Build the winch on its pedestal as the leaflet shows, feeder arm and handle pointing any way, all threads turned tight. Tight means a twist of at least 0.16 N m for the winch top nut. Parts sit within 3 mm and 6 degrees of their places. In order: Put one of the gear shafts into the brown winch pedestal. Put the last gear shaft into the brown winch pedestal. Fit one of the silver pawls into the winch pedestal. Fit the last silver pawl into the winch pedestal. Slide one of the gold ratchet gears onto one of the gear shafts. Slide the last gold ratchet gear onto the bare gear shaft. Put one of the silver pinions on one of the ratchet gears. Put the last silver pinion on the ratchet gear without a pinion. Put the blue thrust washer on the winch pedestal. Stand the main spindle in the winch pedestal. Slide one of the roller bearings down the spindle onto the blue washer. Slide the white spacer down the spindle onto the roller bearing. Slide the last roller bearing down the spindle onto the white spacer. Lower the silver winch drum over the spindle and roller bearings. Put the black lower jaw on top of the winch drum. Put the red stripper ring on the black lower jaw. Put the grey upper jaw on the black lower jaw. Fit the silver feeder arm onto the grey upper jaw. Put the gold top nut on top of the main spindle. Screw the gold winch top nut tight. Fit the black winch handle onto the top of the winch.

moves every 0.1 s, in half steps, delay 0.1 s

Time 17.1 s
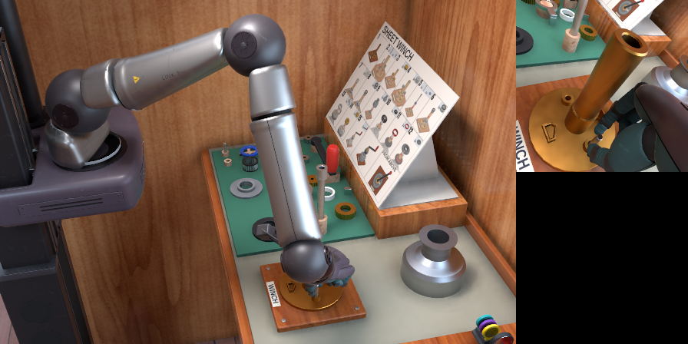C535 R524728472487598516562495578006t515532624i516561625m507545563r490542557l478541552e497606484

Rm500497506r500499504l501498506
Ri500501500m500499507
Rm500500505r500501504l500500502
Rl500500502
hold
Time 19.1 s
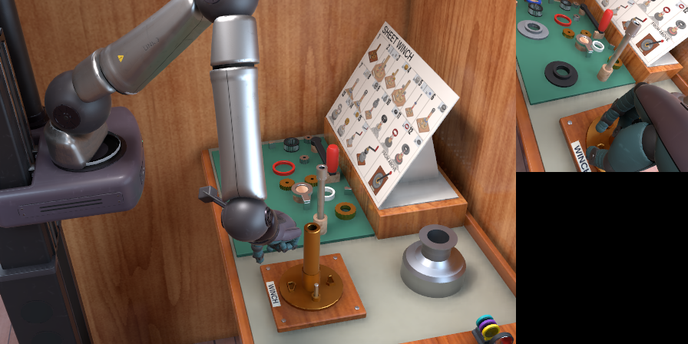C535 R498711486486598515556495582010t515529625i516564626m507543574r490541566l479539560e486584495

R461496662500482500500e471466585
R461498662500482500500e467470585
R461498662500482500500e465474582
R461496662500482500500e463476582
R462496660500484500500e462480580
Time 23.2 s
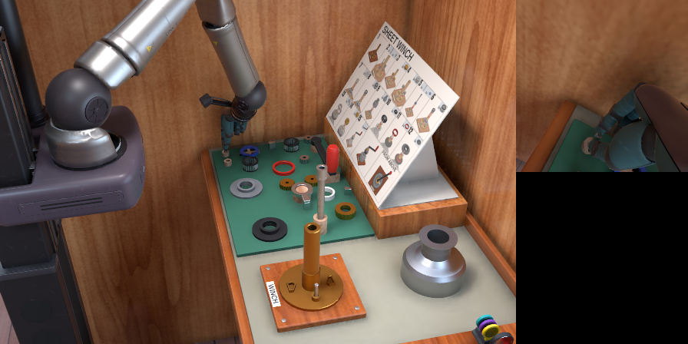C535 R472732610480598496481500598000t515537625i516557626m507543574r490541566l479539560e469601560

Ri501492497m500500497l501500497
Rm500500497r500500497l501500497
Rm500500497r500500497
Rm500500497r500500497l500500498
Rm500500497r500500497l500500498
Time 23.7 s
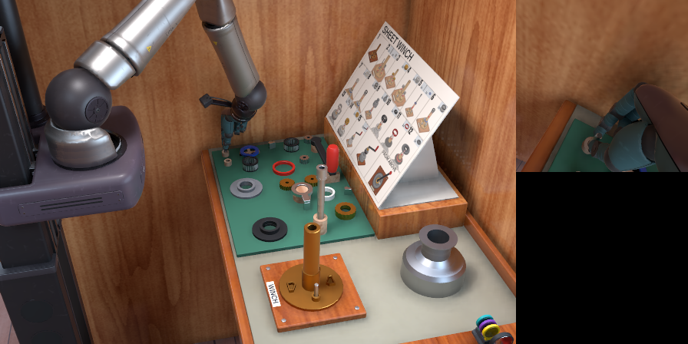C535 R472732610480598496481500598000t515537624i516556625m507544569r490540561l479539555e469601560

hold
Rm500500497r500501497l500501498
hold
Rm500500497l500501498
R499498496r499501498
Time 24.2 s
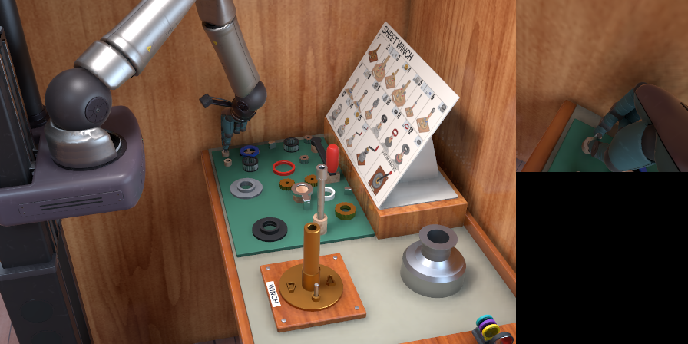C535 R472732610480598496481500598000t515537624i516556625m507544565r490541557l479540552e469601560

hold
Rt501509497m500501499r500501499l500501499
hold
hold
R501476492500498500500
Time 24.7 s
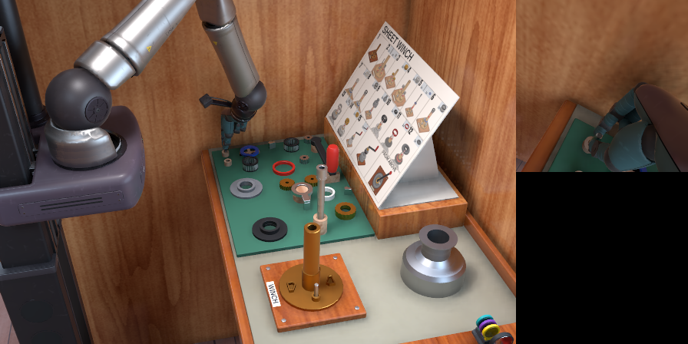C535 R472732610480598496481500598000t515538624i516556625m507545563r490542556l478541551e469601559

R506458481500492500500
R519456446500474500500e494470483
R534470406500456500500e511486479
R548484373500440500500e525500475
R556488358500432500500e534508472
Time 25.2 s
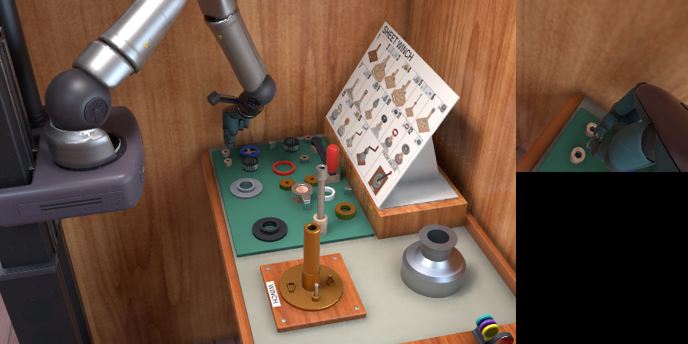C535 R477725596482598492460500592000t515538624i516556625m507545563r490542556l478541551e470596555

R557488350500424502500e536512474
R558488346498420502500e533514476
R560486346498418500500e529514479
R560484346498416500500e525514481
R560482346498414500500e520510482
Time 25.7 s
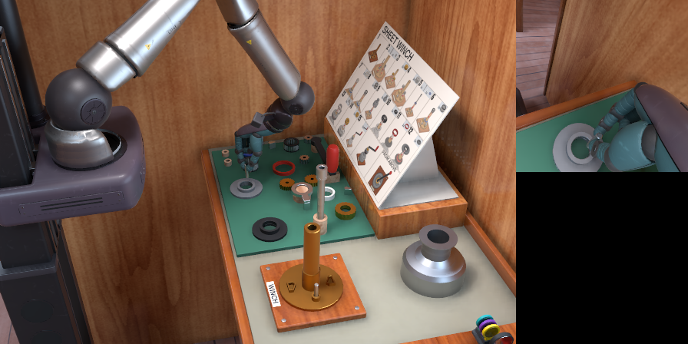C535 R490723564489598483416500555000t515538624i516556625m507545563r490542556l478541551e477598550

R560482346498414502500e518508484
R560482346498414502500e524500467
R560482346498414502500e534488440
R560482344498414500500e541478413
R560486344500416500500e541474396
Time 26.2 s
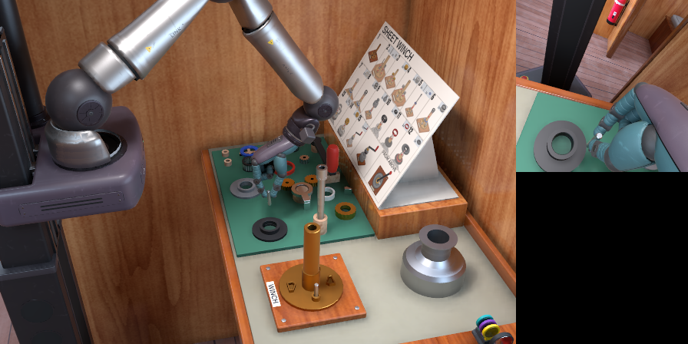C535 R504719531501598479400500494000t515538624i516556625m507545563r490542556l478541551e483596539

R560492346500426500500e546480373
R560502348500436500500e549492349
R556512358500452498500e546508341
R550522373500466498500e539522352
R536528404500480498500e528530389
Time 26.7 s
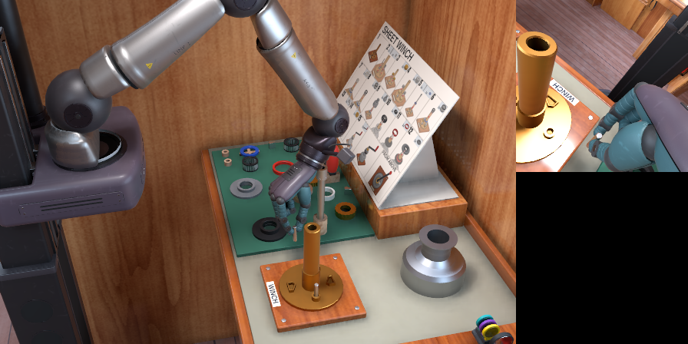C535 R516720500509598482412500452000t515538624i516556625m507545563r490542556l478541551e492595509

R521530432e521532428
R508522465e513522463
R502512484
hold
hold
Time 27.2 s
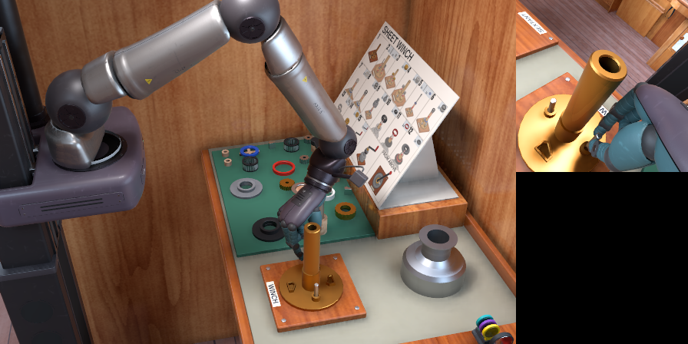C535 R519724491511598482414500449000t515538624i516556625m507545563r490542556l478541551e495599499

hold
R498500500498500502500
R500502502495500505500
R499504504493500505500
R499504504495500505500
R498506502e508518499
R498510500e508518487
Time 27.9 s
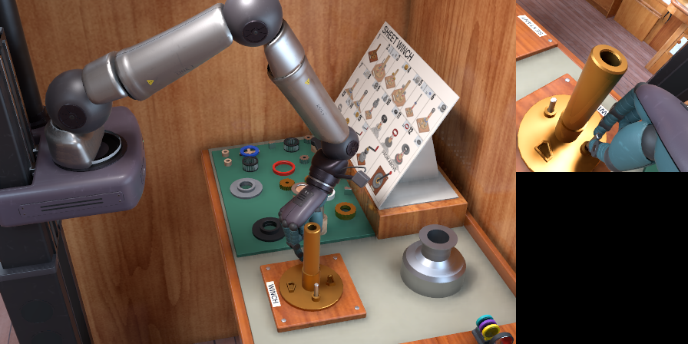C535 R519725492507598479414495449000t515538624i516556625m507545563r490542556l478541551e497602501

R498514498t502509497i501493498r499501500e508518483
R498516498e508520483
R498516498e507518489
R498514498e507516495
R498510500e506512499
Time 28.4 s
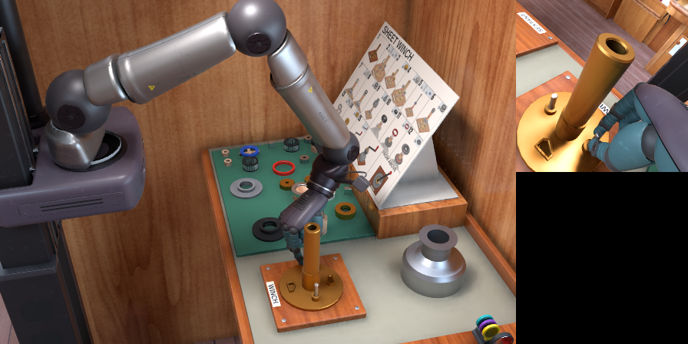C535 R520728492507598479414495449000t516538624i516557626m507545563r490543556l478542551e498605498

hold
hold
hold
Rt501506498i501493498
Rt500502499i500498499
Rt500499500i500501500
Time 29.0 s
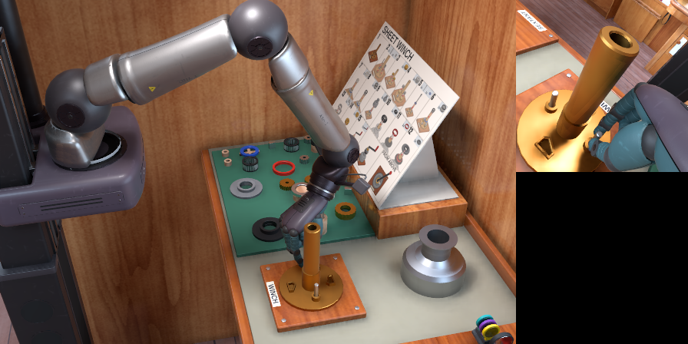C535 R519729492507598479414495449000t516538624i516557626m507545563r489543556l478542551e498605498

Rt500497500i500503500
Rt500495500i499505500
Rt499494500i499505500m500498503r500498503l500499504
Rm500497505r501497504l500499503
Rm499499507r500498506l501498506
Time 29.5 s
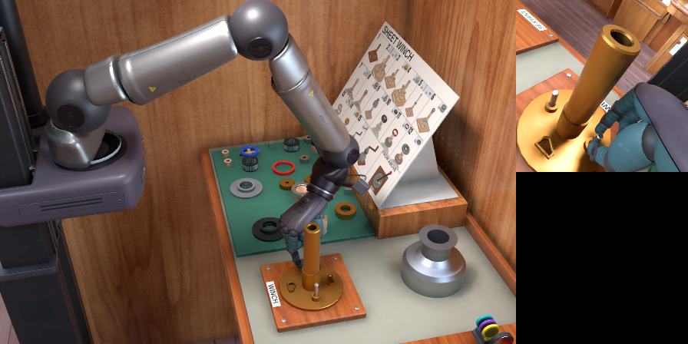C535 R519729492507598479414495449006t515532624i515562626m507543565r490542558l478541553e498606498

Rl501500503
Rm500500504l500500503
Rm500500502r500500502l500500502
Rm500500502r500500502
Rm500501502r500500502
Rr500500502l501500501
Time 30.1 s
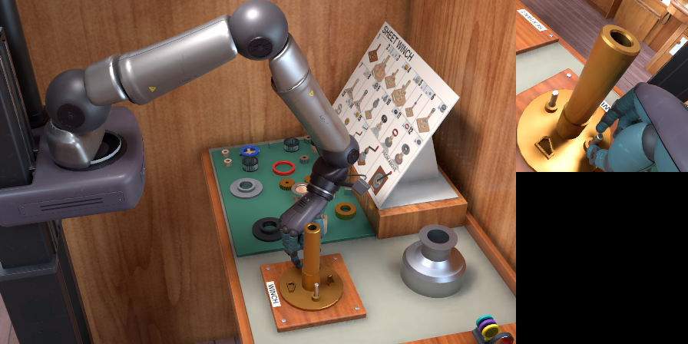C535 R519729492507598479414495449008t515531624i515564626m506543573r490540565l478540558e498606498

Rm500501502
R495488505t500494501i500505500
R490470517500504500500
R484456534498520502500t500496500
R479452552498546502500
R482452566500568502500
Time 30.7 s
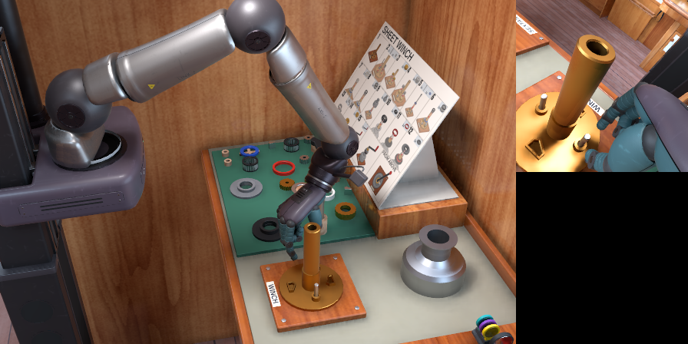C535 R517723497504597478409494458015t515526624i515568626m506544575r490540566l479540559e497602499

R481454572499580504500
R481456574501586504500
R481456574501588504500
R480460578501588504500
R481466582502590502500
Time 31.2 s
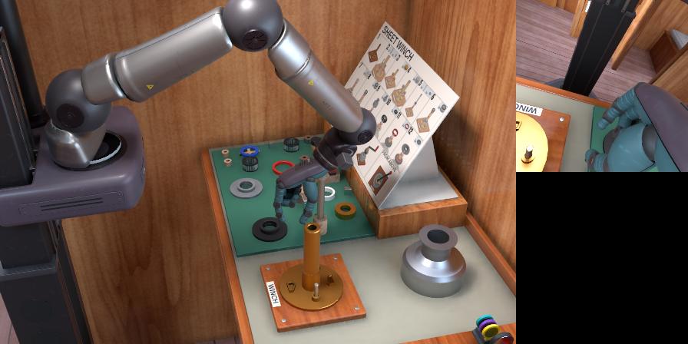C535 R513714511490597479401493513016t515526624i515568626m506544575r490540566l479540559e496601496

R484478597504590502500
R486494609504590502500
R488508626504590502500
R491518636504590502500
R490522642504590502500e503506504
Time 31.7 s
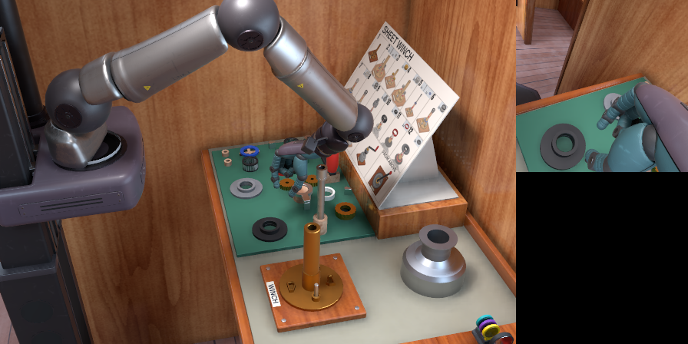C535 R510713538477597493435490575016t515526624i515568626m506544575r490540566l479540559e495599491

R490524644504590501500e503506508
R490526644504590501500e505510509
R490526644504590499500e508518501
R488526644504590499500e515534494
R488528644504590499500e525562481
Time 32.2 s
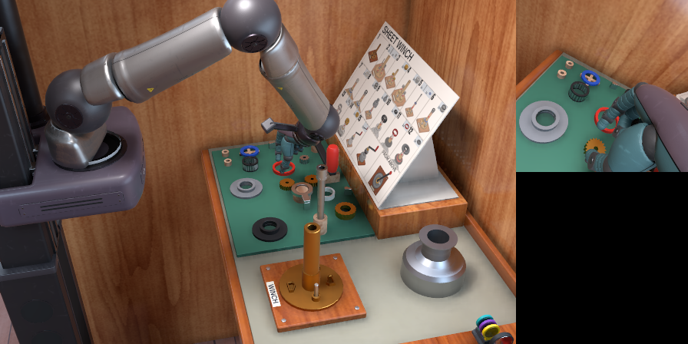C535 R508718570478597511495488599016t515526624i515568626m506544575r490540566l479540559e496601493

R487528637504588499500
R484528629502586498500e541670445
R485524619502584498500e536700458
R488518609502586496500
R492516596505588495500
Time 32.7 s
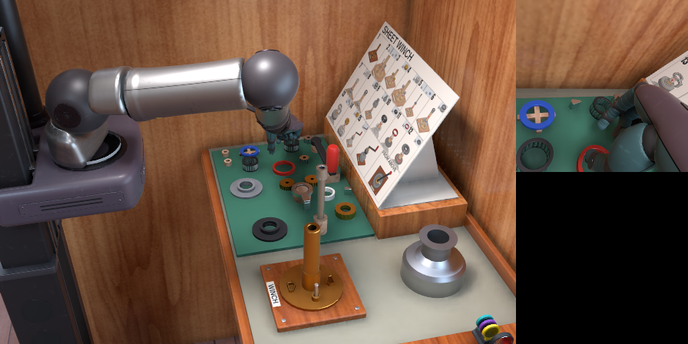C535 R506724599489597523554486583016t515526624i515568626m506544575r490540566l479540559e503632487

R490516581505588495500
R488516563503580494500
R488514547503566494500
R492510531501546496500e489552569
R494504515501526496500e491534541
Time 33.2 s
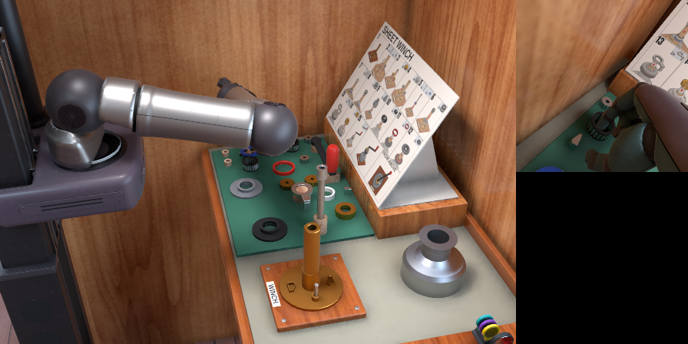C535 R504728613505596526588483544016t515526624i515568626m506544575r490540566l479540559e502657503

Re496516518
hold
hold
hold
R496512503
R495526507
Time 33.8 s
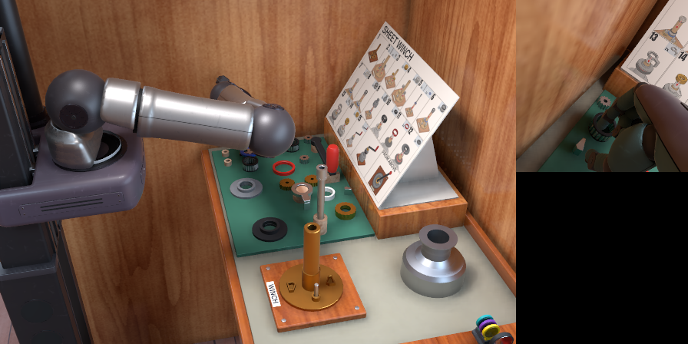C535 R504728614507596526590482540016t515526624i515568626m506544575r490540566l479540559e502659505

R493534509
R495530507
R496526503
R496522501
hold
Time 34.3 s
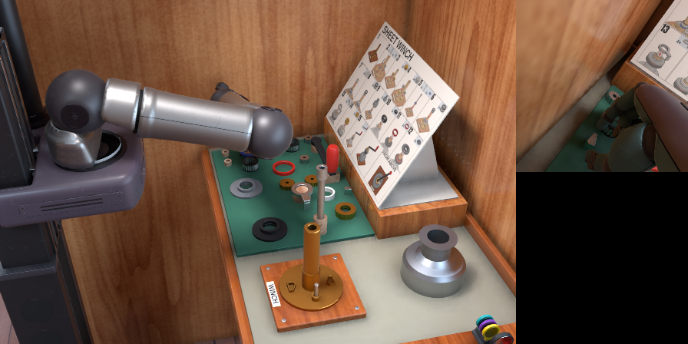C535 R503735616507596526590483540016t515526624i515568626m506544575r490540566l479540559e501663509

R498506500
hold
Rt500505500i500493499
hold
Ri500494500
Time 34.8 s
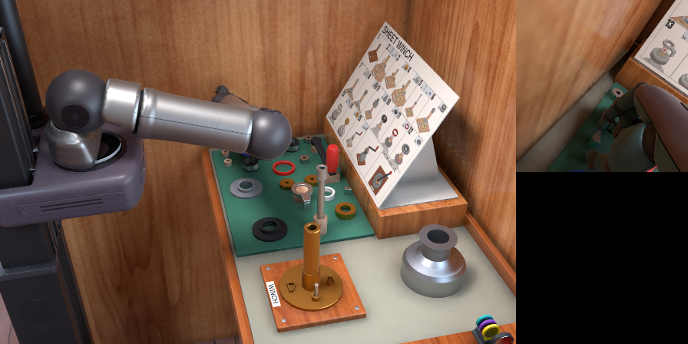C535 R503736616508596526590482540011t515528624i515565625m506544575r490540566l479540559e500663509

Rt500504500i500496500
Ri501495500
Rt500499500i500498500
Rt500503499i501495498m500500499r500500499
Rt501508498i502491497m500500497r500500497l500500498
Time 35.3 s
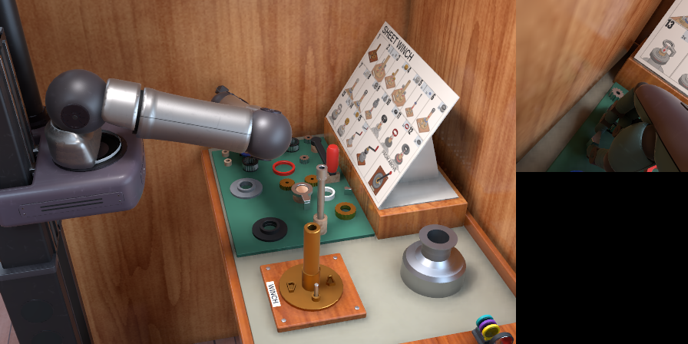C535 R503736616508596526590482540007t515530624i515561626m506544574r490540566l479540559e501663509

Rt501511497i501490497
Rm500500497r500500497l501500497
Ri501491497m500500497r500500497
Rm500500497l501501498
Rm500500497r500500497l500500498
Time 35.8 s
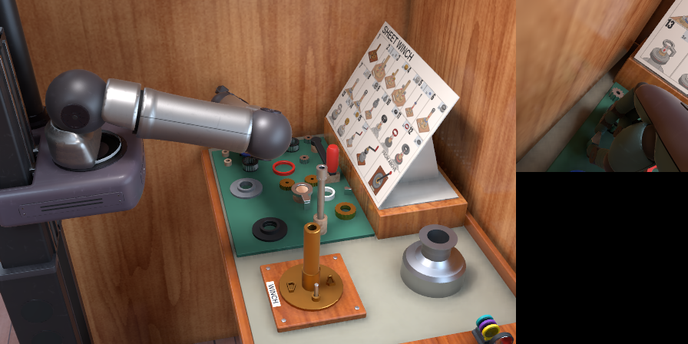C535 R503736616507596526590482540006t515531624i516560625m507544570r490540562l479540556e500663509

hold
Rm500500497r500501497l500500498
R501486496500498500500e501498492
R503466492500496500500m500500497r500501498l500501498e506484483
R516446472500486500500e514458451
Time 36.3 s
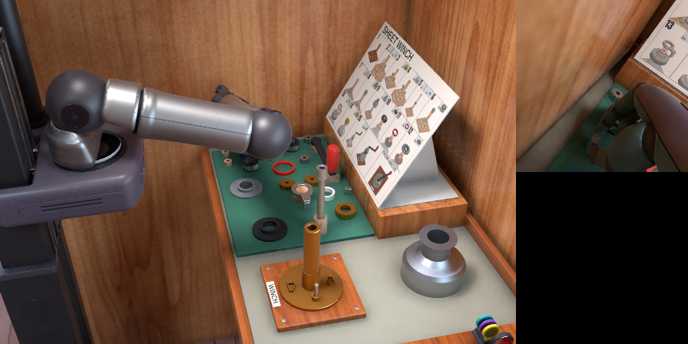C535 R504734616507596525590483541006t515531624i516560625m507544566r490541558l478540553e501663508

R536436442502472500500m500500497r500501498e518434408
R556432410500458500500e515406367
R568428390500448500500m500501499r500501499l500501499e503380349
R571426382500444502500
R572428378500442502500
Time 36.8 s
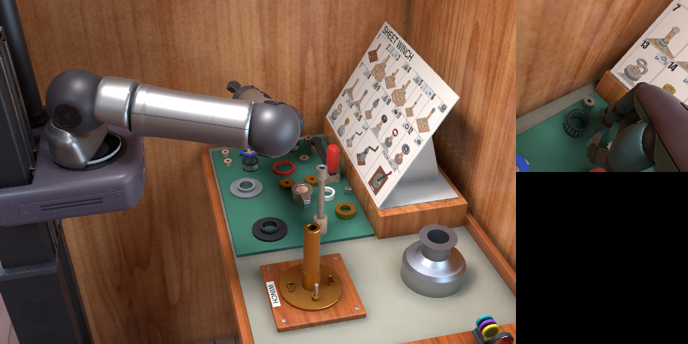C535 R513722601501597526577483562006t515531624i516560625m507545563r490542556l478542551e503648489

R570438376500442502500
R568452374502444500500
R567468371504446501500e456324549
R564488363502446500500e467390550
R561504356500446500500e486452532
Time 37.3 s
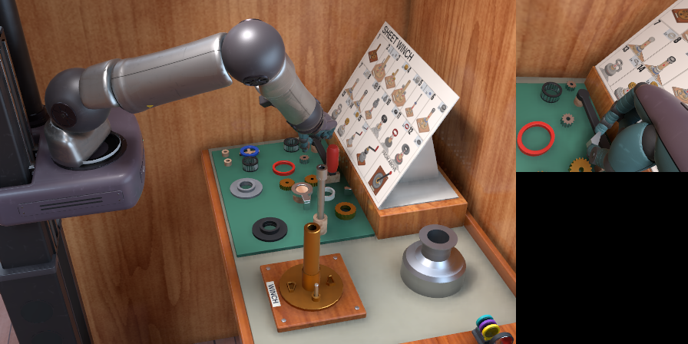C535 R528712571489596524541482589006t515531624i516560625m507545563r490542556l478542551e495603482

R553516350500446502500e501500508
R549524349500446502500
R547526351500444502500
R543526350498448502500
R533526349498456502500
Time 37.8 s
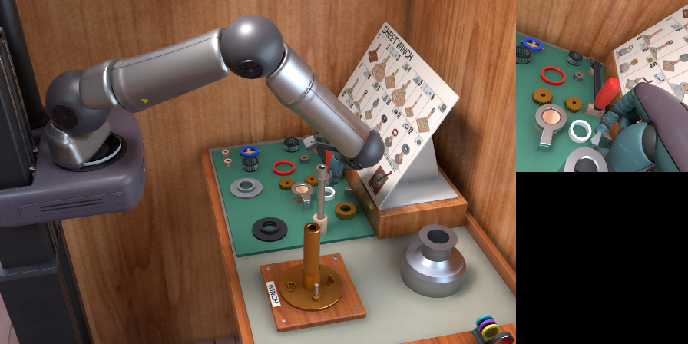C535 R540717539480596518503482598006t515531624i516560625m507545563r490542556l478542551e497608480

R515526347498466500500
R495524346500480500500
R481522346500490500500e488526438
R473522347e482520435
R470524353e482522439
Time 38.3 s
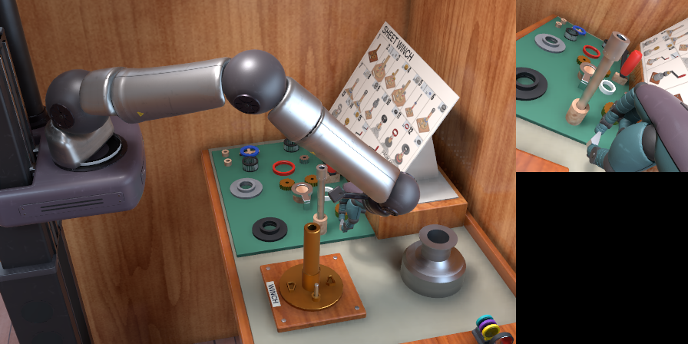C535 R540722506478596514488483598006t515531624i516560625m507545563r490542556l478542551e496616468

R471524365e481524445
R470526389
R467528427
R471526462
R479516487
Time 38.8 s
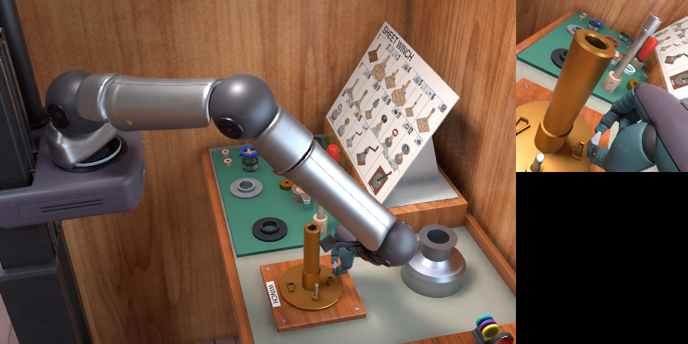C535 R534728484477596514487482598006t515531624i516560625m507545563r490542556l478542551e492621459

hold
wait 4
R498500502
R498500504
hold
hold
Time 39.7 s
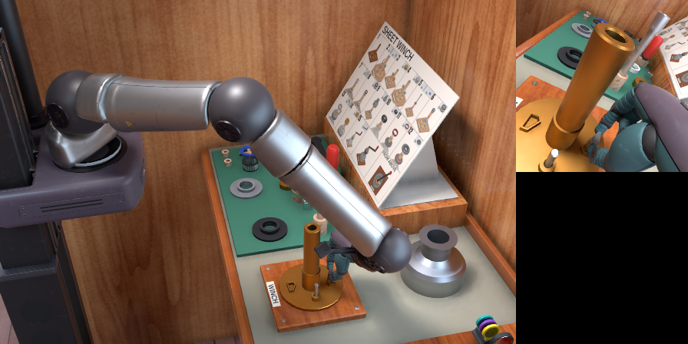C535 R533729484477596514487483598006t515531624i516560625m507545563r490542556l478542551e492621458

hold
R498500502492498499500
R498500504484496500500t502510497r499501500
R499500506480494499500
R501502506482494498500
